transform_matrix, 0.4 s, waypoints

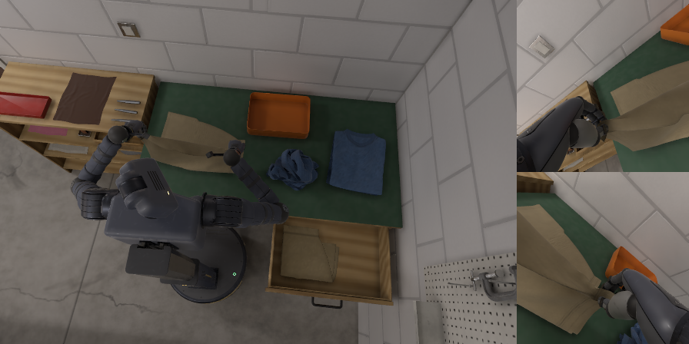R 446 -190 954, 0 0 -100, 100 0 0, 0, tips 15 53 121, 20 69 126, 5 68 125, -13 63 121, -27 65 109. L 464 230 1053, -4 0 -100, -100 0 4, 0, tips 17 -53 121, 22 -66 125, 4 -62 125, -13 -61 121, -28 -63 109. Base. Camera -186 -345 2361, 36 2 -93, 6 -100 0
right matrix: 0.004 1.000 -0.005 0.446 1.000 -0.004 -0.003 -0.190 -0.003 -0.005 -1.000 0.954; gripper: 0.000; thumb: 0.015 0.053 0.121; index: 0.020 0.069 0.126; middle: 0.005 0.068 0.125; ring: -0.013 0.063 0.121; little: -0.027 0.065 0.109
left matrix: -0.002 -0.999 -0.040 0.464 -1.000 0.002 0.001 0.230 -0.001 0.040 -0.999 1.053; gripper: 0.000; thumb: 0.017 -0.053 0.121; index: 0.022 -0.066 0.125; middle: 0.004 -0.062 0.125; ring: -0.013 -0.061 0.121; little: -0.028 -0.063 0.109
base: 0.000 0.000 0.000

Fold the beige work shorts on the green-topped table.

right matrix: 0.004 1.000 -0.005 0.445 1.000 -0.004 -0.004 -0.191 -0.004 -0.005 -1.000 0.954; thumb: 0.021 0.085 0.098; index: 0.020 0.042 0.116; middle: 0.005 0.058 0.121; ring: -0.013 0.064 0.121
left matrix: -0.002 -0.999 -0.039 0.463 -1.000 0.002 0.001 0.230 -0.001 0.039 -0.999 1.054; thumb: 0.021 -0.085 0.098; index: 0.020 -0.043 0.116; middle: 0.005 -0.052 0.120; little: -0.027 -0.063 0.109
